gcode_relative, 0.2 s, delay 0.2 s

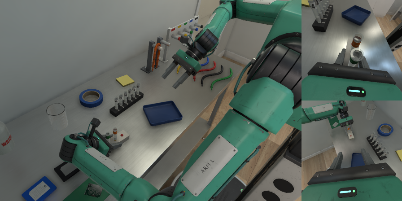R 412 105 234, 21 69 -69, 96 -28 2, 60. L 474 350 19, -9 -84 -53, -99 11 -1, 40. Camera 80 730 742, 41 -62 -67, -78 -62 10

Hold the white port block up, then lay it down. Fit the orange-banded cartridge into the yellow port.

T2 G91 G1 X0.0 Y0.0 Z0.0 A0.0 B0.0 C0.0 S67.8
